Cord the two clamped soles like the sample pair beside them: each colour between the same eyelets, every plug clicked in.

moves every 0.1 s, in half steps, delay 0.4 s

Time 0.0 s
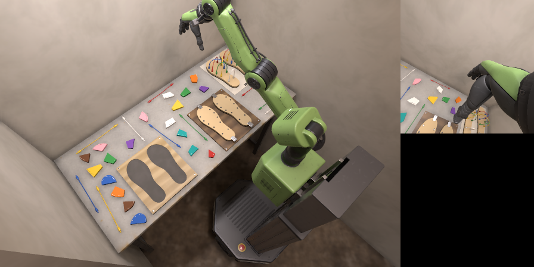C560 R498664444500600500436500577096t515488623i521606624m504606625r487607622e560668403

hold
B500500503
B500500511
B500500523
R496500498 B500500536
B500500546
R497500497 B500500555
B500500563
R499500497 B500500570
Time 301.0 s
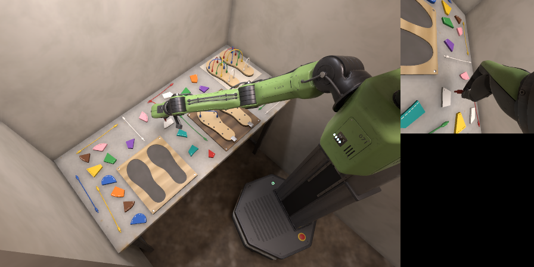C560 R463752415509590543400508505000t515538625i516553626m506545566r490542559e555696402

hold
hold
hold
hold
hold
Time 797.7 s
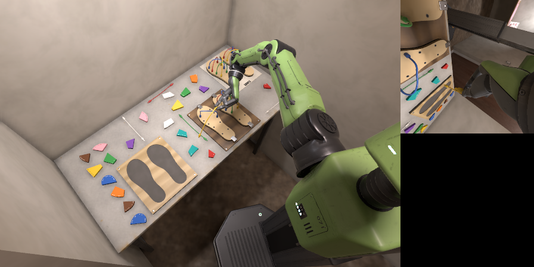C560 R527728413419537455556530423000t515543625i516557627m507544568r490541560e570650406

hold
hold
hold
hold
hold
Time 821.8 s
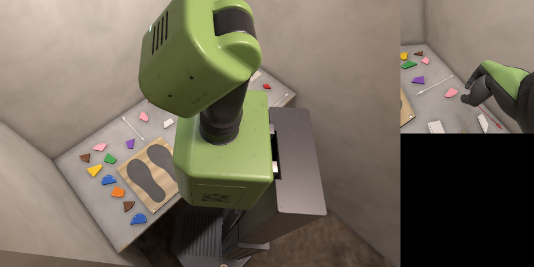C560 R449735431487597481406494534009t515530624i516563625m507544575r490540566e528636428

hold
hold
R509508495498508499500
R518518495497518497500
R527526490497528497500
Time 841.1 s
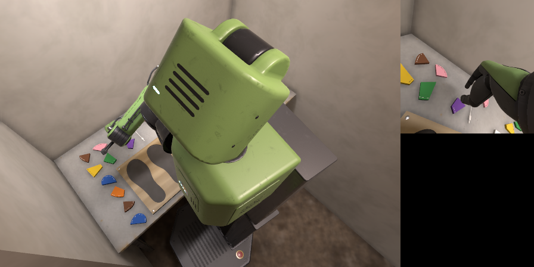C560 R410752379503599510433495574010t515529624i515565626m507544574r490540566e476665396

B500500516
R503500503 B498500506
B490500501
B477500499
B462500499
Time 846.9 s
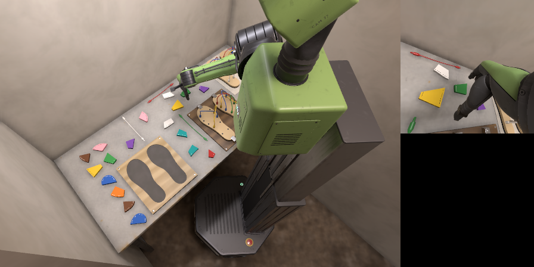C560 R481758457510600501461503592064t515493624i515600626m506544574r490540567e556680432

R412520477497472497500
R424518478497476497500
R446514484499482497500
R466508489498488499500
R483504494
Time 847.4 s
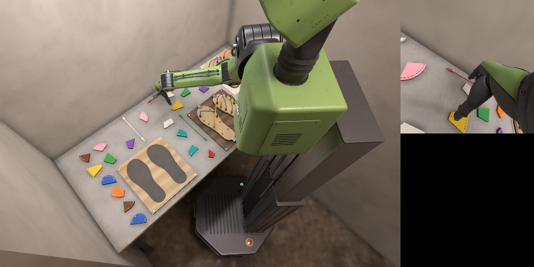C560 R456763451513599501438508578064t515493624i515599626m507544574r490540566e535688421

R493502497500498500500
hold
R498500499
hold
hold
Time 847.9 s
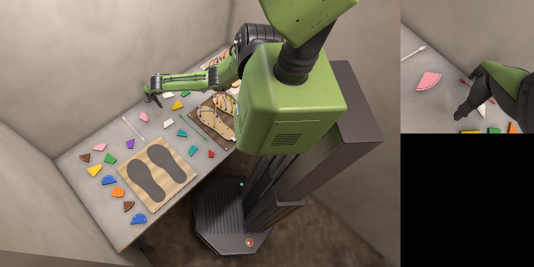C560 R447765448515599501431510571064t515493624i515599626m507544574r490540566e526688417

R491510505499500502500
R484522510
R485530509498500499500
R490532507498500499500
R497526505
R501516503499500502500
R502508501
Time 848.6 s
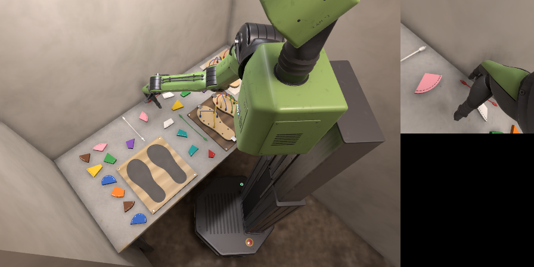C560 R445768449514599500430510571064t515493624i515599626m507544574r490540566e520688416

R503504499500500500500
R504502495
R508502493
R511500490
R515500487500500500500
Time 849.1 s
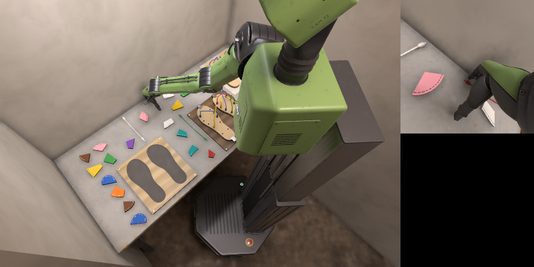C560 R444773450514599499430511571064t515493624i515599626m507544574r490540566e517687415

R516500485
R516500485498500499500
R514500484
R513500486
R512500488
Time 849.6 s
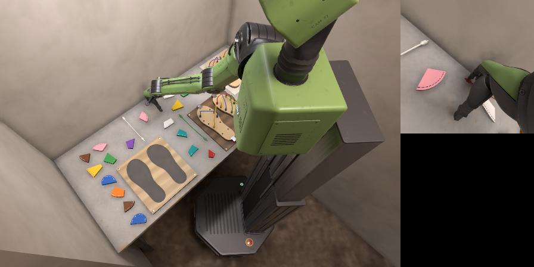C560 R447774447514599498430511570064t515493624i515599626m507544574r490540566e522689415

R511500490
R506500492500498500500
R502496496
R498480499502500501500
R497464501502502501500
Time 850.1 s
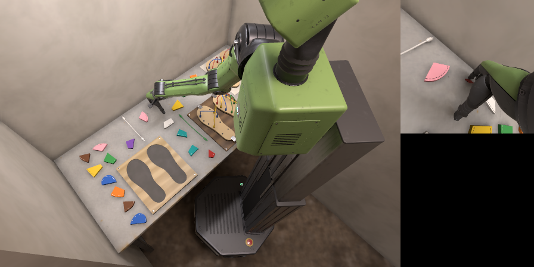C560 R451773444515599497430512570064t515493624i515599626m507544574r490540566e527690414

R497470501503502499500
hold
R500498500500500500500
hold
hold
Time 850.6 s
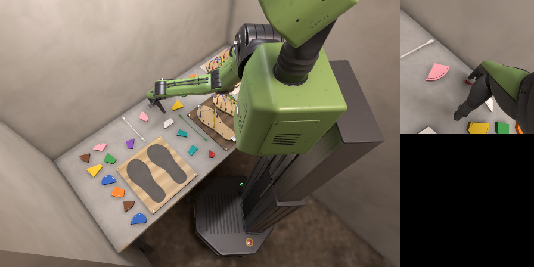C560 R451769443514599498430511571064t515493624i515599626m507544574r490540566e529690416

R499502502500498500500t500504500i500499500
R497502503502496501500t500511500i500491500
R497502503501496503500t500511498
R497502503501496503500t500510495
R498502504502496501500t500509488i500494490
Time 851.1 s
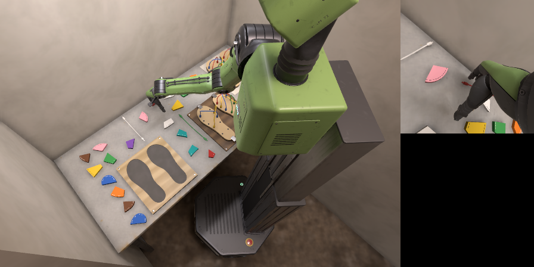C560 R451768444514599499430511570063t515493625i515598626m507544574r490540566e529690416

R497500505502494501500t500511484i500491485
R497500505503494503500t501510487i501490483
R498502504503494503500t501512492i501490489
R497504503503494503500t501510497i501489495
R494504504503492503500t501511499i501490499
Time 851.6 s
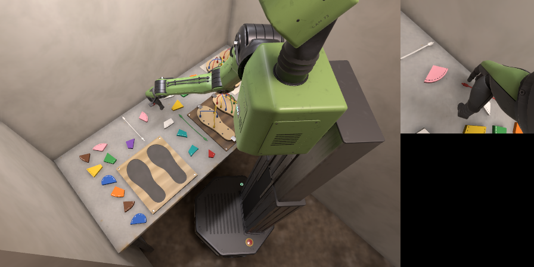C560 R450769445513599501427509567037t516512614i515583618m507544574r490540566e529690416

R495502506503492503500t500502500i500499500
R496502505503492503500t500500499i500499499m500500498r500500498
R497504505503492503500t500499500i501495500m499500500r499500500
R497504505503492503500t500501500i500495500
R496502505503494503500t500503501i500496501m500500501r500500501
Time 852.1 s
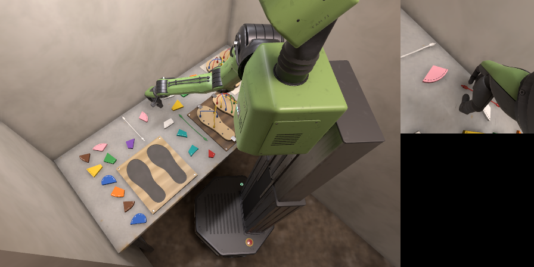C560 R448769446509599504422505563015t517526606i517569607m507544574r490540566e530689417

R497500503501496503500t500501500i500499500
R497500503501496503500t500503499i500497499m500500499r500500499
R497502503501494503500t500500499i500499500m500500501r500501500
R497502501501494503500t500501499i500497499m500500499r500500499
R497502501502496501500t500501501i500500501m500500501r500500501
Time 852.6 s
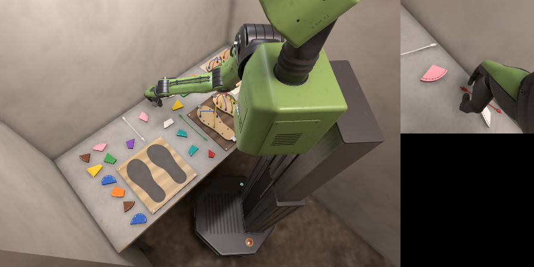C560 R447770448506600507418501558013t517527607i517566608m506544574r490540566e530689417

R499502502502496501500t500501500i500498499m500500499r500499500
R497500501501496503500i500501501m500500501r500500501
R499500502
R499500502
R499500502502498501500
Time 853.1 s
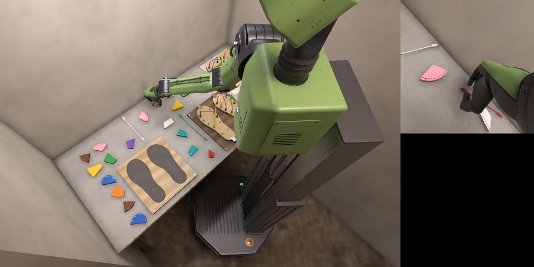C560 R446771448504600508416499554010t517529606i518564608m506544574r490540566e530689417

hold
hold
R500500500
R500500500500498500500
hold
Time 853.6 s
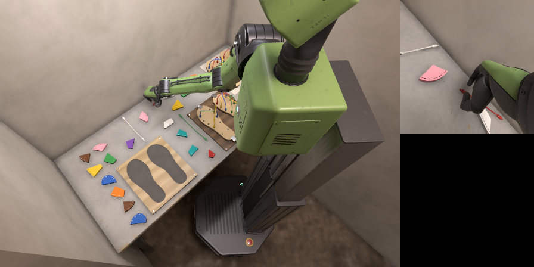C560 R446771449503600509415497552010t517529606i518565608m506544574r490540566e530689417

R500500500500500500500
hold
R497502501
R495510506
R495518511
R496524514
R494528513500498500500
R496526509
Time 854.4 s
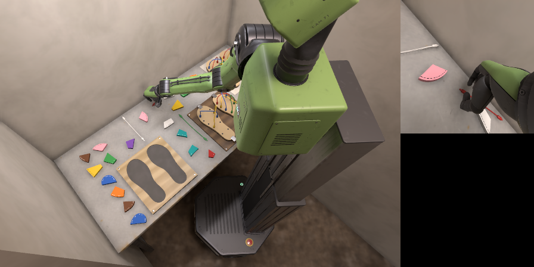C560 R446771449503599510415497552010t517529606i518565608m506544574r490540566e528689417

R499522506
R501514503
R502508501
R502504501
R500504500
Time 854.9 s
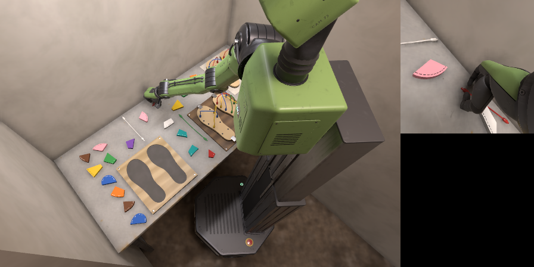C560 R445778452503599510414497551010t517529606i518565608m506544574r490540566e521688415

hold
hold
hold
Rt500500501i499500500
hold
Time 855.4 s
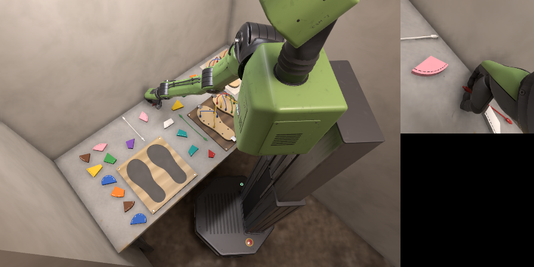C560 R445780452503600510414497551010t517529606i518564608m506544574r490540566e519688415

hold
Rt500504500i500496500
Rt501505500
Ri501495500
Ri500495500
hold
Rt500501500i500496500
Rt500502500i501496500
Rt500499500i500500501
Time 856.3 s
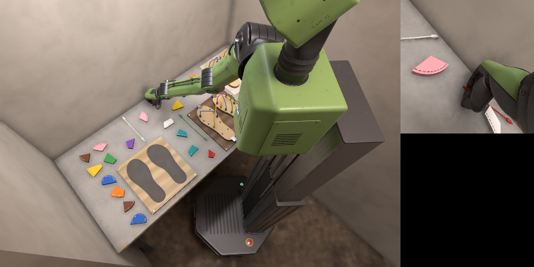C560 R445780452503600509414497551003t518534606i518559607m506544574r490540566e519688415

Rt500500499i500499499m500500499r500500499
Rt500502498i500498498m500500497r500500497
hold
Rt500504499i500497500m500500497r500500497
Rm500500497r500500497
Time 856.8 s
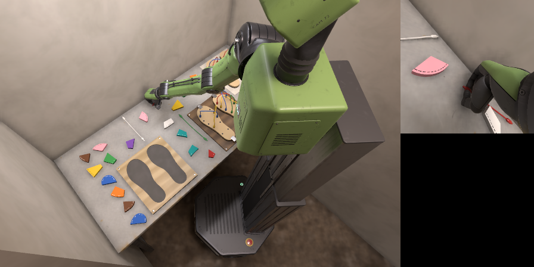C560 R445780452503600509414497551001t518534606i519557608m506544574r490540566e519688415

Rm500500497r500500497
Ri501496499m500500497r500500497
Rt501504499m500500497r500500497
Rm500500497r500501498
hold
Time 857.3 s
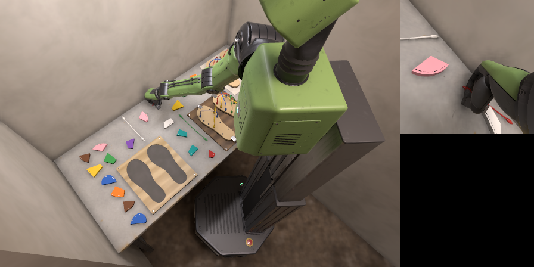C560 R445780452503600509414497551000t517535606i519556608m506544569r490540561e519688414

Rm500501498r500501499
hold
R502496501
R502486501
R503466503502502501500
R505448504504502502500
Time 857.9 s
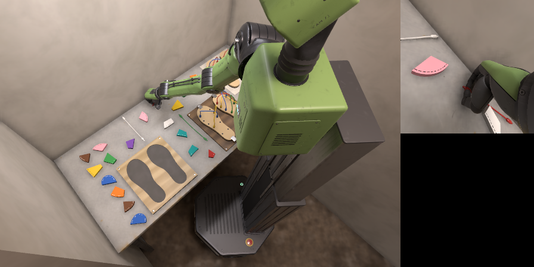C560 R445780452503600509414497551000t518535606i519556608m506545565r490541558e519688415

R511432505505502503500
R516424503505502503500
R521418507505502503500
R524416509507504503500
R526414505507502503500
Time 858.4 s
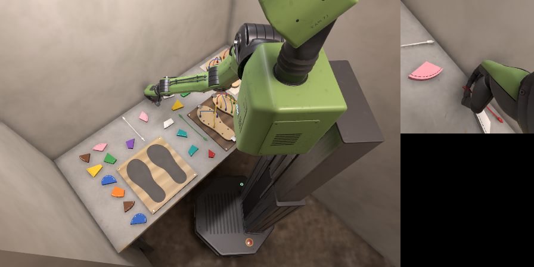C560 R446769453502599512415495552000t518535606i519556608m506545565r490541558e530688419

R529416500507502503500
R548434491501508503500
R569454484496516500500
R582468481494520499500
R582474481495522497500
